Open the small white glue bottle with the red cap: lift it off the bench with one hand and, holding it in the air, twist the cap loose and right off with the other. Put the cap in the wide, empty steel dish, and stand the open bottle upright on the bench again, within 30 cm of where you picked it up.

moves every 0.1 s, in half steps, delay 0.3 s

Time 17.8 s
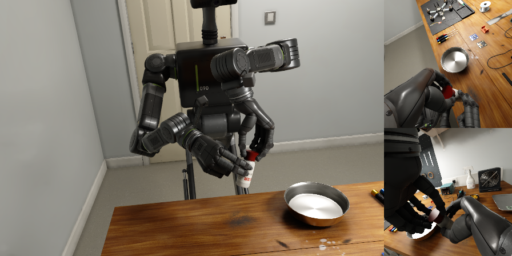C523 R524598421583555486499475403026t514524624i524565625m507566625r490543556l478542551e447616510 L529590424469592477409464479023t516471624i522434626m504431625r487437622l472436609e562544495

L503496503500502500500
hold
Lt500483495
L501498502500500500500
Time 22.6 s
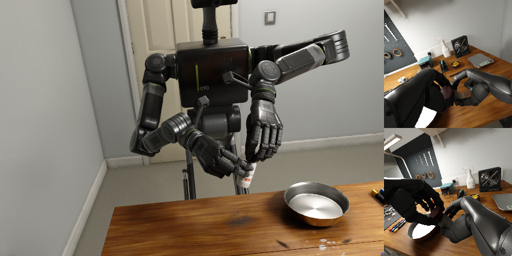C523 R525598421583555486499476403026t515525624i523567625m505566625r490543556l478542551e447616510 L528589424468592477473515595023t515468623i521433626m504427625r487434622l472432609e604541502

L503496503537392525500t502488496i499510497m500503499
Ri499484494m500484493 L503498503537392525500t502486496i499511497
L503498503537394525500t502485495
L503498505533408524500t501484495i499512497m500504499r500501500l500501500
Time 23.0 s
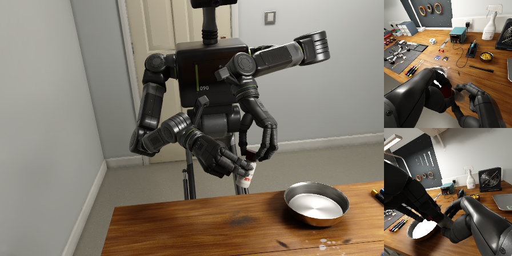C523 R525598421583555486500475403026t513525624i523566625m506566625r490543556l478542551e447616510 L528589424468592476411480541023t516468623i522433625m504427625r487434622l472432609e585541497

L505498505526426518500
Rt507535486i497486496 L505498505516456511500
hold
Rt509535486
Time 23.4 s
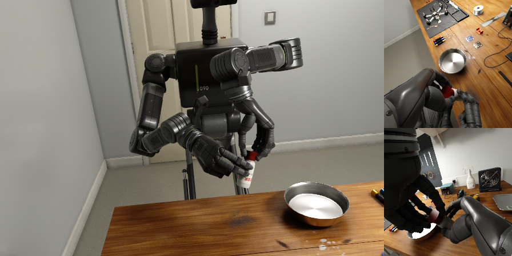C523 R524598421583555486500475403026t511525624i525564625m507566625r490543556l478542551e447616510 L528589424468592476408464484023t516468623i522434625m504427625r487434622l472432609e565544495

L505496504500502500500
Rt510536486
hold
L501498502500500500500
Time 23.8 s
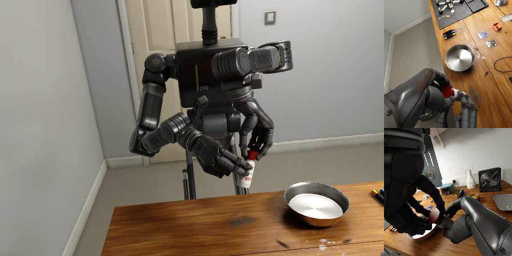C523 R524598422583554486500475403026t511524624i524564625m507566625r490543556l478542551e447616510 L529589424469592476410463475023t516468624i522434625m504427625r487435622l472433609e562545495

hold
hold
Rt510536485
Lt500489497i499508498m500502499
